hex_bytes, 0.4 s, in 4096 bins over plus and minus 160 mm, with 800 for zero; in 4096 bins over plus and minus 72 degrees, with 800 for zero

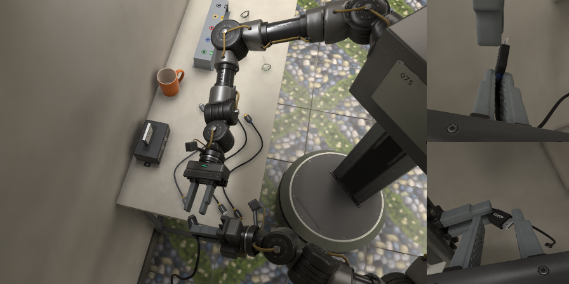R -72 858 205, -29 -2 -96, -88 40 26, 34. L -67 855 146, -92 32 20, 25 91 -33, 8. Camera 1203, -3 91 41, 100 3 0

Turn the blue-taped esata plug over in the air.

86A7FF8027ED8849C5B137FF8058048018082EBFFF
